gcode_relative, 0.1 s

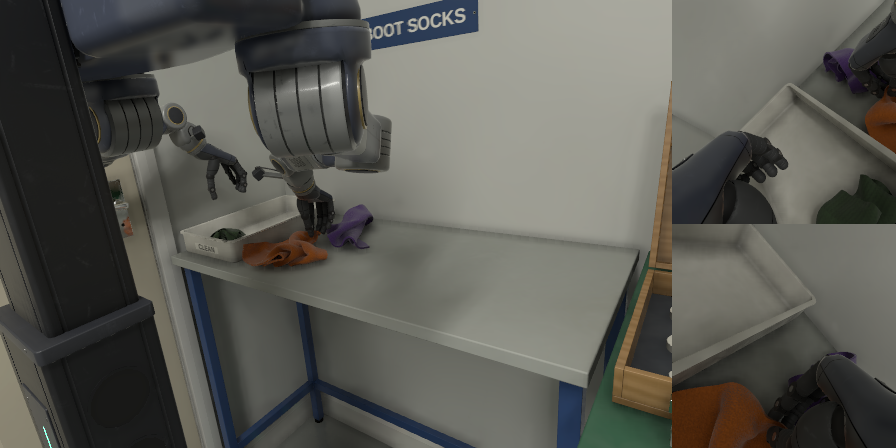R 527 263 40, -3 -1 -100, 94 34 -3, 2, tips 15 35 125, 22 51 126, 4 52 126, -13 47 122, -27 49 109. L 442 480 153, 0 0 -100, -99 17 0, 69, tips 15 -5 125, 21 -89 125, 4 -89 125, -13 -89 122, -28 -90 109. Base. Camera -247 -522 384, 71 64 -29, 64 -76 -11

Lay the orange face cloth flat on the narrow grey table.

T1 G91 G1 X-1.3 Y-1.0 Z5.7 A0.0 B0.0 C0.0 S0.0
T2 G91 G1 X0.0 Y0.0 Z0.0 A0.0 B0.0 C0.0 S67.9
